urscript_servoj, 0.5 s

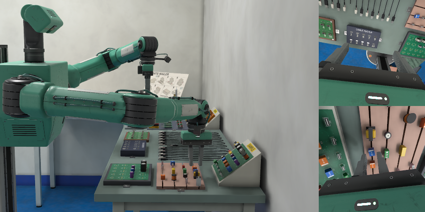R joints 87 19 -95 77 88 -84 143, 666 -57 56, 0 -1 -100, -99 -10 0, 25. L joints 113 59 -89 116 -71 102 -120, 482 281 292, 0 0 -100, 0 -100 0, 110. Torso joints 569. Camera 487 -1586 503, 3 99 -15, 100 -2 1
servoj([1.5191, 0.3280, -1.6540, 1.3509, 1.5381, -1.4694, 2.4959]) # right
rq_move(197) # right
servoj([1.9651, 1.0227, -1.5611, 2.0238, -1.2314, 1.7867, -2.1025]) # left
rq_move(0) # left
set_torso([0.569])

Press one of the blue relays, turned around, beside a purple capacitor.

servoj([1.4918, 0.3305, -1.6584, 1.3463, 1.5186, -1.4438, 2.4915]) # right
